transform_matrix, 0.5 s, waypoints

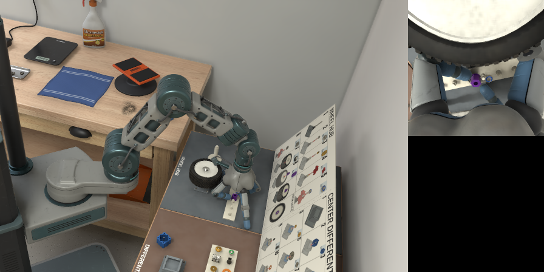R 553 -245 -2, 0 0 -100, 97 -24 0, 29, tips 0 -24 127, 124 0 138, 0 24 127, -124 0 138. Base. Camera -200 -1043 1143, 46 63 -63, 86 -50 12
matrix: 0.239 0.971 0.000 0.553 0.971 -0.239 0.000 -0.245 0.000 0.000 -1.000 -0.002; gripper: 0.029; thumb: 0.000 -0.024 0.127; index: 0.124 0.000 0.138; middle: 0.000 0.024 0.127; ring: -0.124 0.000 0.138
base: 0.000 0.000 0.000

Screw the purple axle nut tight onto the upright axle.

matrix: 0.240 0.971 0.002 0.553 0.971 -0.240 -0.001 -0.245 0.000 0.002 -1.000 -0.002; gripper: 0.015; thumb: 0.000 -0.016 0.127; middle: 0.000 0.016 0.127; ring: -0.125 0.000 0.138
